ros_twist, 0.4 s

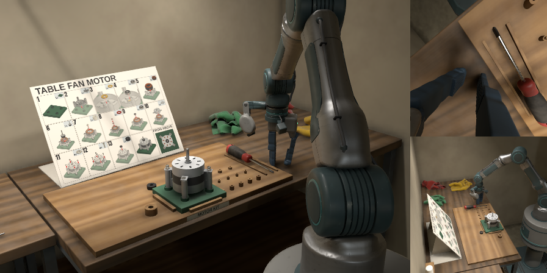R 515 -270 17, 0 0 -100, 75 67 0, 27. Base. Camera -441 611 579, 78 -51 -35, -56 -83 -2

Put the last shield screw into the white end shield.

twist: {linear: {x: 0.035, y: -0.015, z: -0.001}, angular: {x: 0.01, y: 0.00, z: -1.48}}
gripper: {position: 0.026}
cmd_vel: {linear: {x: 0.000, y: 0.000}, angular: {z: 0.000}}
